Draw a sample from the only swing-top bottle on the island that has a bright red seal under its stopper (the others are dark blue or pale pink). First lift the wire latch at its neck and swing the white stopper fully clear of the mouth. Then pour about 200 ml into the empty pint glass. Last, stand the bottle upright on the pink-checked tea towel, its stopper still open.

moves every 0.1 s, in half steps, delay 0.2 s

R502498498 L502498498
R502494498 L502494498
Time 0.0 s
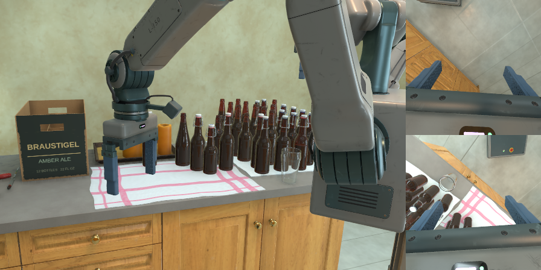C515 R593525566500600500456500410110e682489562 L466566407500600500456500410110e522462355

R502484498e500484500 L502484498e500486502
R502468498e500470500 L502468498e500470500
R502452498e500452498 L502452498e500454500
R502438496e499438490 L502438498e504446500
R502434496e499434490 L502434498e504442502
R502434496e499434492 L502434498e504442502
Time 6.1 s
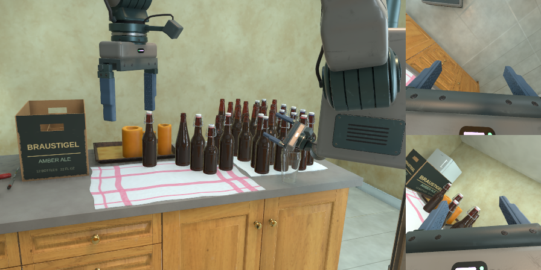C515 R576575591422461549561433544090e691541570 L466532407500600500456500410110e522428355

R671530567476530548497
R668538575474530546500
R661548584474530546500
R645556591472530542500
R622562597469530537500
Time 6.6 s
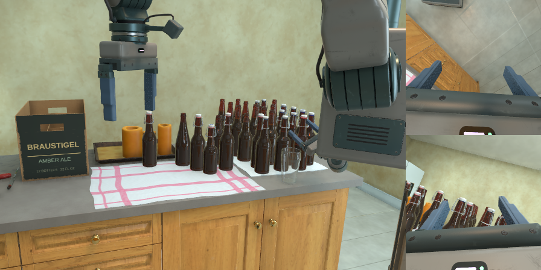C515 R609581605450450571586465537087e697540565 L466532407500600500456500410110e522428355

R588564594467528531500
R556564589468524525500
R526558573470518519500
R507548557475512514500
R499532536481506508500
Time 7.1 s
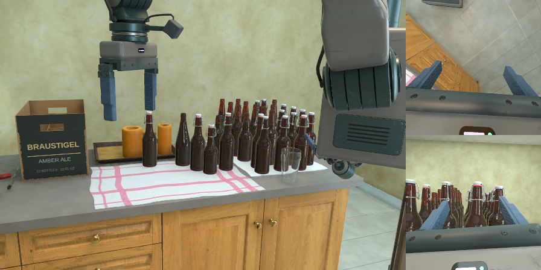C515 R629593624475458587597493524087e696546562 L466532407500600500456500410110e522428355

R496516518
hold
R500500500
hold
hold
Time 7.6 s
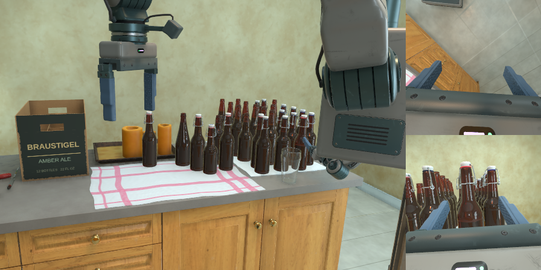C515 R629599630480466592598500521087e695548562 L466532407500600500456500410110e522428355

hold
hold
R502496496
R502494496
hold
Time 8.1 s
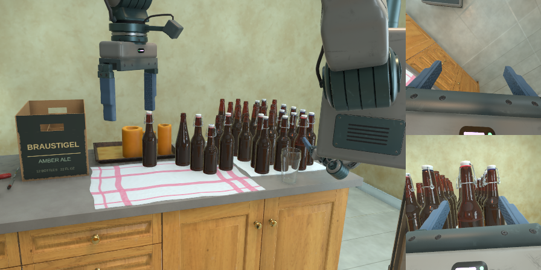C515 R629599630480466592598500521087e695548562 L466532407500600500456500410110e522428355

hold
hold
R500504502496498500500
R497514506490496497500
R497526510482492494500
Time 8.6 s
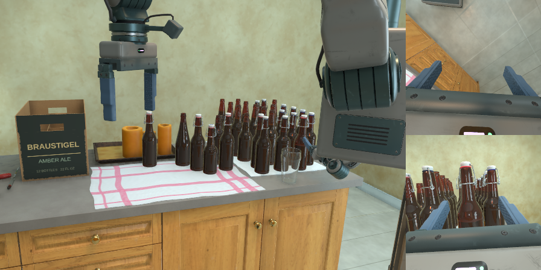C515 R629599630480466592598500521087e695548562 L466532407500600500456500410110e522428355

R495536514477488492500
R492546517469484491500
R490552521465482491500
R488556527465482491500
R487556533469484491500
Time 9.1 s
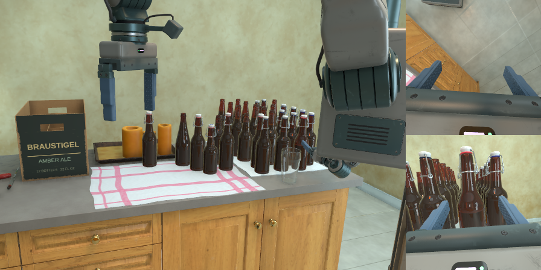C515 R628606633472481594596499528087e694542566 L466532407500600500456500410110e522428355

R482550541477490492500
R480544548486494495500
R479534552
R479526552
R482516549
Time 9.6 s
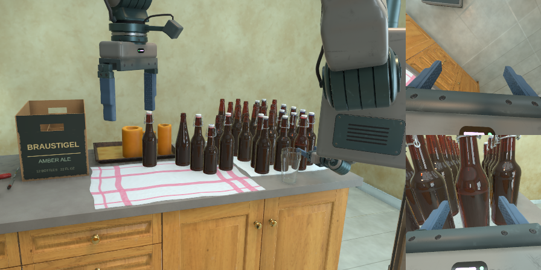C515 R624617641464499593593500536087e692545567 L466532407500600500456500410110e522428355

R482510545
R485504539
R487500533
R492498521
R497496510
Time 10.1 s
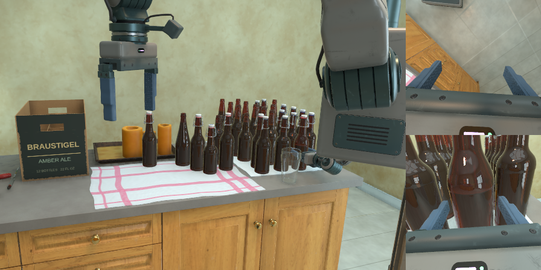C515 R621620651463499593593500537087e689552567 L466532407500600500456500410110e522428355

hold
R502496500500500500460
R502496498500500500460
R500496498500500500460
R500496498500500500460
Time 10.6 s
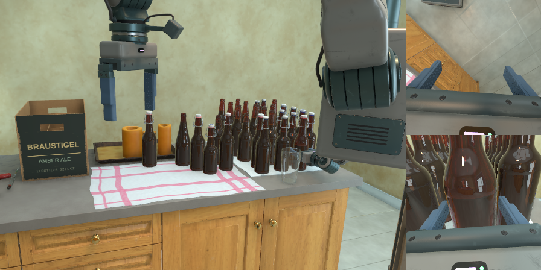C515 R620620653463499593593500537087e688552567 L466532407500600500456500410110e522428355

R500496498500500500490
R500496498500500500490
R500496498500500500490
hold
hold
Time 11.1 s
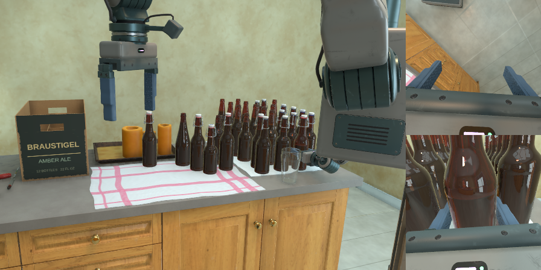C515 R620620653463500593593500537067e688552567 L466532407500600500456500410110e522428355

hold
hold
R503480492 L495496490506494501500
R506464480502500500500 L489496483512488501496
R512444455510504503500 L478496476520480500500
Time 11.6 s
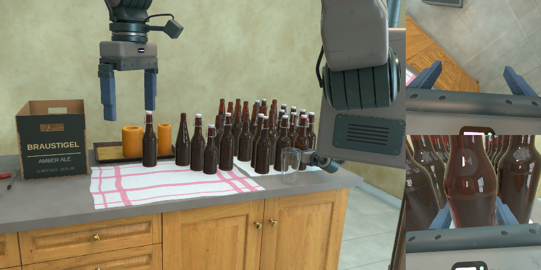C515 R620620653463500593593500537067e689551568 L466532407500600500456500410110e522429354

R517428425517508508500 L469500467526474500494
R521412401525514510500 L463504461530468499500
R520402391529516511500 L461508458530466497500
R513394393529518511500 L461512462533464495500
R501390402529518509500 L461516466533464495495
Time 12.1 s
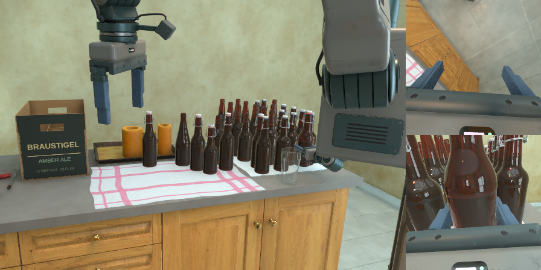C515 R623607640469489594595500531067e691540571 L460532402499598518474517405104e521444333

R479388416526516506500 L462522473533464493500
R454388428524512506500 L464526475531464491497
R427394441518502504500 L464532475531464489500
R402404453512492501500 L466538477531466487500
R381420461506482497500 L468544481531466485500
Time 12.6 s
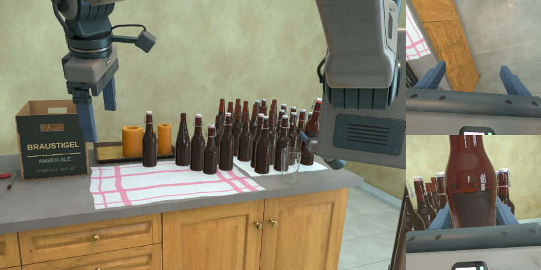C515 R618586623479472594598500522067e688533577 L452536397497592539500539408096e519471314

R368438466501474494500 L471548487532468483495
R364456466497466492500 L472552494532468481500
R361470464495458492500e490510503 L476556504532470479500e489678487
R365484456493454489500e508554477 L477558510530470477500e492624497
R370496448491452489500e515574461 L481562514530472475495e496596504
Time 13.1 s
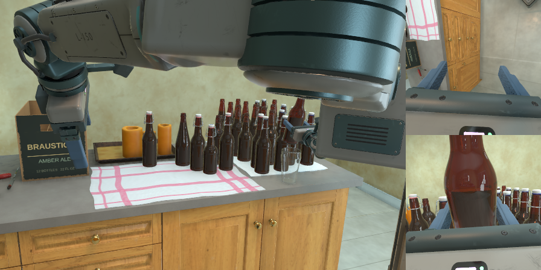C515 R594575617464473589593497536067e682533582 L446545395497583556523555420091e517506306

R379508439491452489500e521592446 L484564521531472473500e497622514
R386514428491452491500e517600439 L485566529531474473500
R389522418493450491500 L487566539529476470500
R392528408493450491500 L488568549529478468495
R392534402493450491500 L491568561529480466500
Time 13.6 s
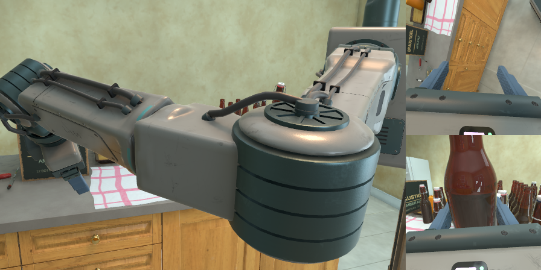C515 R569577607436482575577494564067e686551570 L441558399499569572549563440086e516533309

R397538397493452491500 L494568570529480464500
R399538395495454493500 L499564580527482464500
R401538393494454495500 L502562589527484462495
R399538391494456495500 L507558601525488462500
R399540393494458495500 L508554609526490460497
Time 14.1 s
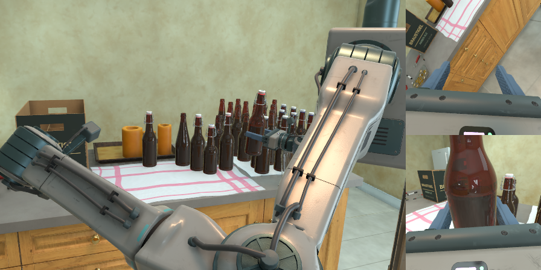C515 R547585588414489551551494586067e682579549 L439572413503553585571558461076e515564325

R397538393496460498500 L514548620526494460500
R397536395496460498500 L517542624524496460500
R395532396496460498500 L525536631522498460500
R394530400496462498500 L528528633522500460496
R392530402496462498500 L534520634519502462500
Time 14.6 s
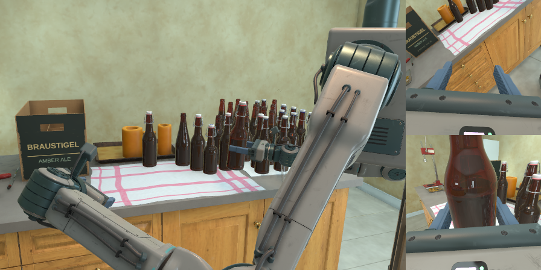C515 R526594567404493525526495597067e664601526 L441584436511535593587541474073e515587350

R392528404496462498500 L536510634517504463500
R390526406496462500500 L540504634515506465500
R388524408498462500500 L542496634515508465496
R387522410498462498500 L549490633515510465500
R387522410498462498500 L551484631513510467500
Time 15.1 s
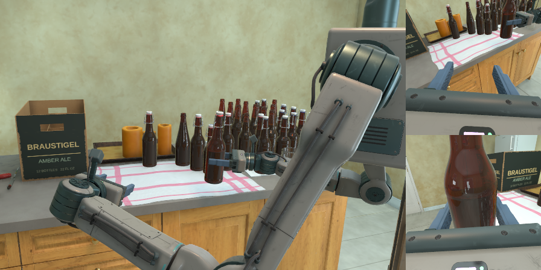C515 R503601548400495500500497600067e638612511 L447587464520519596595519476065e517599378

R387522410498460496500 L555478627511512469500
R390520408500460496500 L555474623511512471497
R396518407500460496500 L551472607508512475500
R406514407500460496500 L543476586508510481500
R421508411498464496500 L530482553505508488500
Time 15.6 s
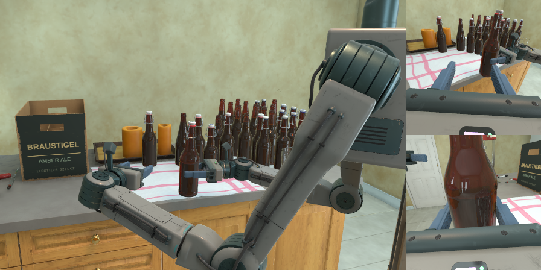C515 R480607531403498474474498597067e612613504 L457585490530505595595499470062e521603403

R437502416498468498500 L518488524503504494500
R454498428498474498500
R469494443498480498500 L506494499
R483492462
hold
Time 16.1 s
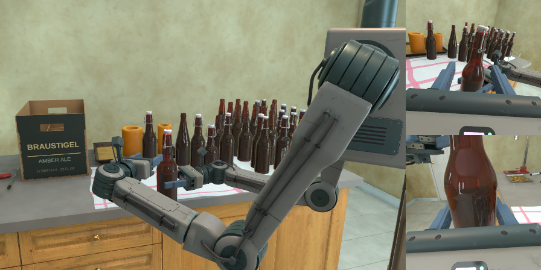C515 R465611515412500453453499588067e595611502 L461582499534500594594493466062e523603410

hold
hold
hold
R502494498500500502500
hold
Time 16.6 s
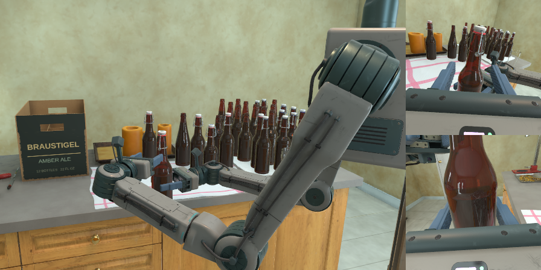C515 R463610511413501450450500587067e593610501 L461582499534500594594493466062e523603410

hold
hold
hold
hold
R504492500 L506494499
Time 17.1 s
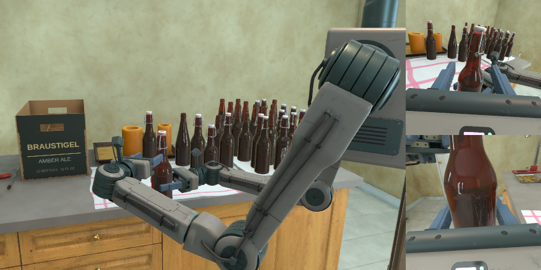C515 R463610511413500450450500587067e593610501 L461582499534500594594493466062e523603410

R506492501
L506494499
hold
hold
hold
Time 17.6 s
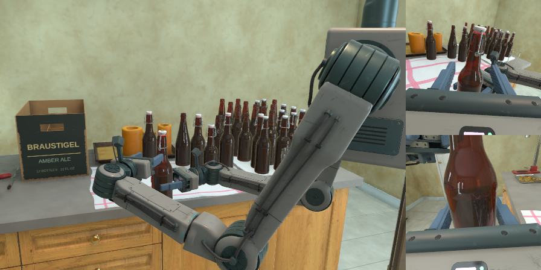C515 R463610511413500450450500587067e594610501 L462582499534500594594493466062e523603410

L515500515498500498493
L523502532499500494483
L534506551497500490500
L539506562495500490500
L536506565497500492500
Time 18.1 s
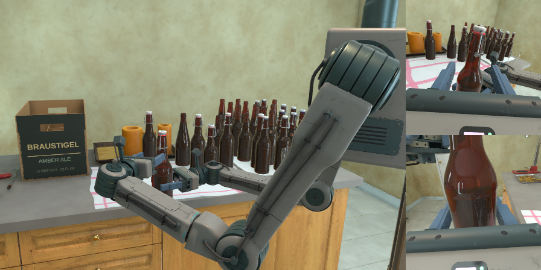C515 R463610511413500450450500587067e594610501 L464582502534500594594491466062e525603413

L531502563
L518500552
L507498539
L496498526
L489496513
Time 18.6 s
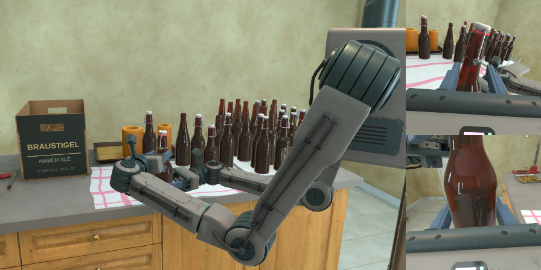C515 R463610512413500450450500587067e594610501 L469584515534500594593486466045e529603423

L492488505
L496480502
L498472500
L500470500
L500470500
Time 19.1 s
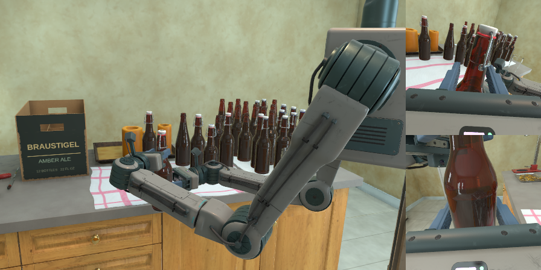C515 R463610512413501450450501587067e593610501 L467583517535500594593486466045e527601425

L502466500
L504464498
L510462497502500500500
L517464493504500502500
L523466492
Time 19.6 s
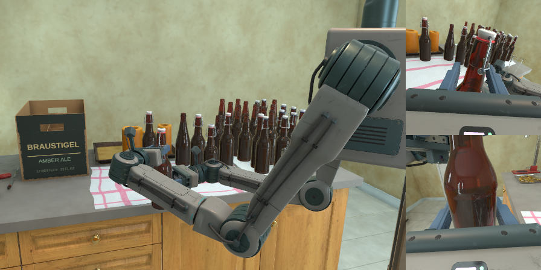C515 R463608512413500450450501587067e593610501 L467580517535501594593487466045e527601425

L519478492504498502500
L514488495
L504488498
L496486500500500500540
L496488500500500500540
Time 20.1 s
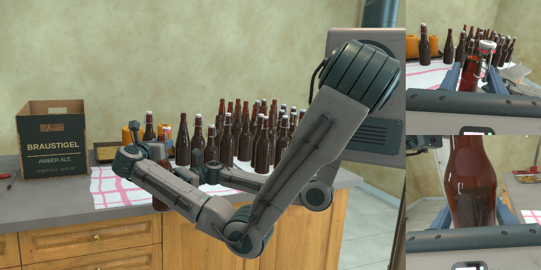C515 R464610512413500450450500587067e594610501 L470575516534500594594490466045e529602426

L498492500500500500540
L502496498500500500540
L504496498500500500540
hold
hold
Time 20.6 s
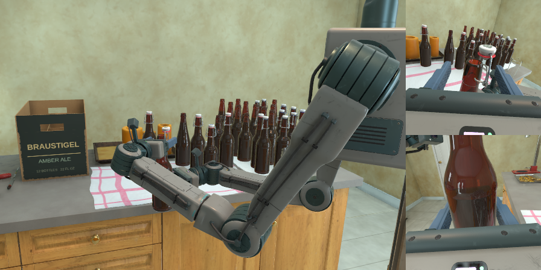C515 R463610512413500450450500587067e594610501 L469574517534500594594490466085e528601426

hold
hold
hold
hold
hold
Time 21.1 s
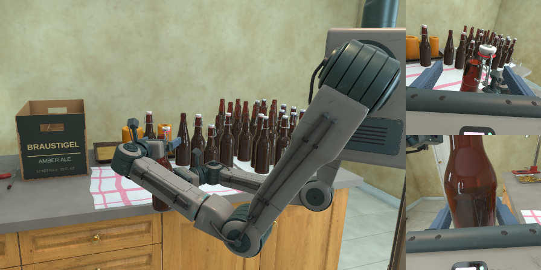C515 R463610512413500450450500587067e594610501 L469574517534500594593489466106e528601426

L519494494
L531492489
L535482487497500494500
L529470488495502488500
L517458493492502479500
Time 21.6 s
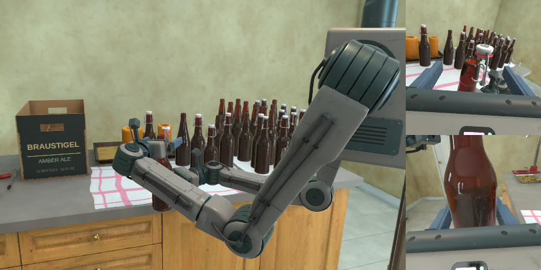C515 R463610512413500450450500587067e594610501 L471573516534500594594489466106e530602425

L508452497490500473497
L504452498490500473500
L508456497492500475500
L513458493494500479495
L519462492494500481484
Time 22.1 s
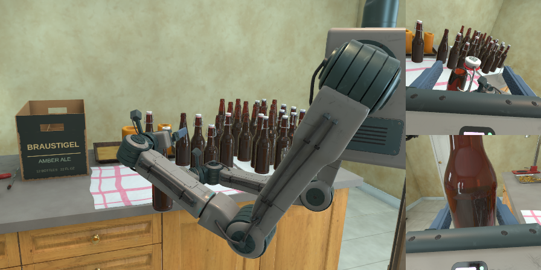C515 R463610512413500450450500587067e594610501 L474566515534500594590473467103e529602427

L525466490493500483500
L531474489495500486485
L537484487498500496500
L539492485502500504500
L542498482503500510500
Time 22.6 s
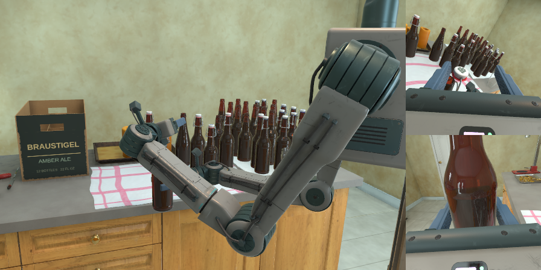C515 R463610512413500450450500587067e594610501 L477559513534500594586460469072e532602427

L538498473505500510500
L520500454
L500500432
L485506416502502504500
L484516410503504506500
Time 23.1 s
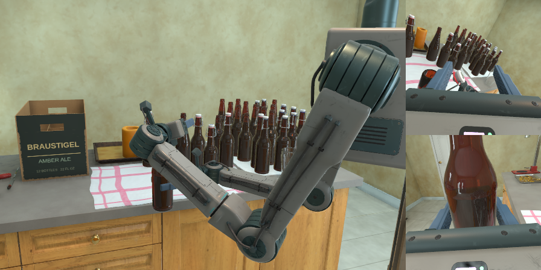C515 R464610512413500450450500587067e594610501 L483560507534500594588465468072e535605422

L503544418507510515500
L526574432512514523500
L545598446515518529500
L554608457517520534500
L553604465515520531500
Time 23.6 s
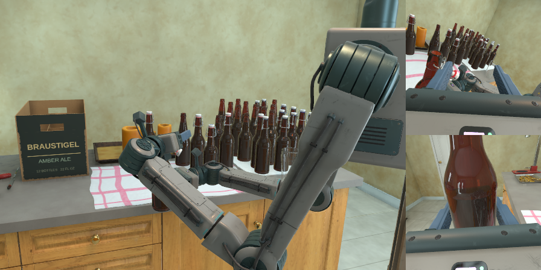C515 R463610511413500450450500587067e594610501 L483568492539499592589475462072e536609404

L549594468514518527500
L538574475510514523500
L530556481507510517500
L519530488
L513514493501504506500
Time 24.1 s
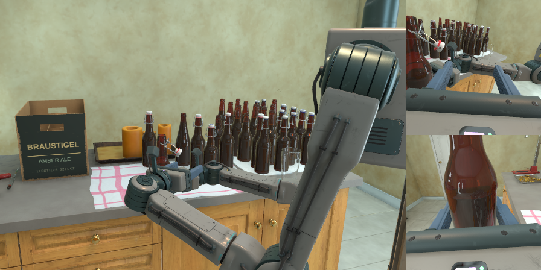C515 R463610511413500450450500587067e594610501 L492588485550499587587497450072e544611398

hold
hold
L504498498500500500500
hold
hold
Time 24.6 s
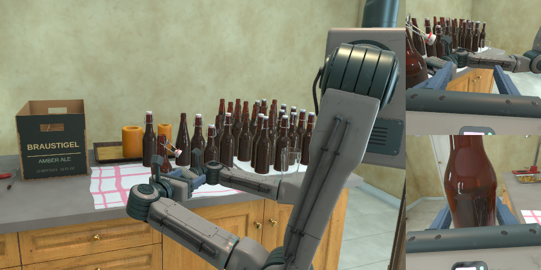C515 R463610512413500450450500587067e594610501 L494591484552500586586500448072e544611398

hold
hold
R513494507500506500500
R525494518500512500500
R543494532500522500500
